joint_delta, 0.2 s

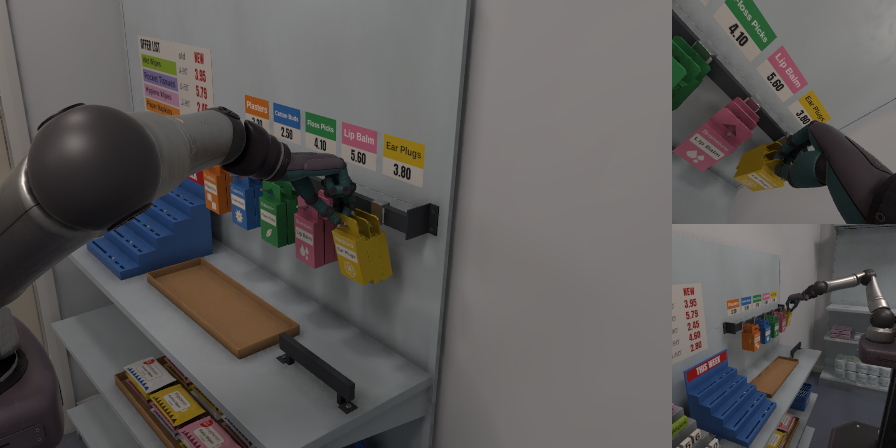R joints 70 55 96 116 -118 57 67, 587 -63 289, 37 -25 -89, 92 1 38, 0, tips 15 41 125, 23 54 125, 6 55 125, -10 43 56, -22 42 51. Torso joints 679. Base. Camera -1 -759 642, 60 71 -37, 77 -64 1

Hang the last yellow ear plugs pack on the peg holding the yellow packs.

R505521488536384503585500t501511496i500495498m500495497r500500500l501499501
